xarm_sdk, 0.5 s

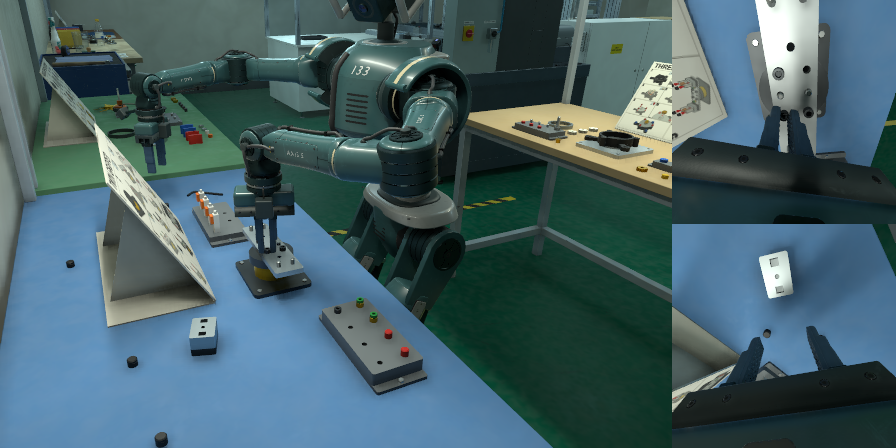R 523 -338 107, 1 1 -100, -50 -87 -1, 58. L 391 198 84, 0 -1 -100, -94 33 0, 12. Base. Camera 660 1094 556, -38 -82 -42, -91 42 1
right.set_servo_cartesian([522.7, -338.0, 106.6, -179.5, 0.0, -29.9])
right.set_gripper_position(452)
left.set_servo_cartesian([390.7, 198.4, 84.2, 179.9, -0.4, -109.1])
left.set_gripper_position(90)
base.move(0.0, 0.0, 0.0)

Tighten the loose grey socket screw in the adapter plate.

right.set_servo_cartesian([522.4, -337.8, 107.0, -179.5, -0.1, -29.9])
left.set_servo_cartesian([391.0, 199.4, 85.1, 179.8, -0.1, -170.0])
left.set_gripper_position(0)
base.move(-0.1, 0.1, 0.0)
